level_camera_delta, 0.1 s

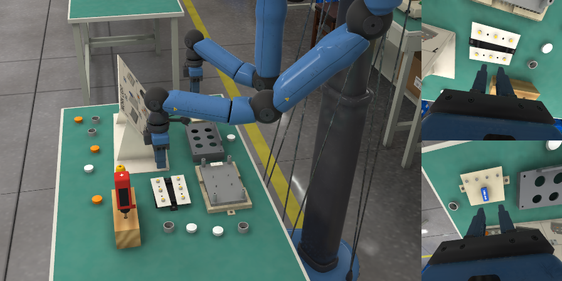R -55 966 1781, 0 100 0, 21 0 -98, 31. L -149 950 1297, 0 100 0, 25 0 -97, 24. Base. Camera 1089, 1 56 83, 100 -1 0

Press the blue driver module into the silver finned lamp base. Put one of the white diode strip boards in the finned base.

R500518500500500500500 L501518500 B500500500
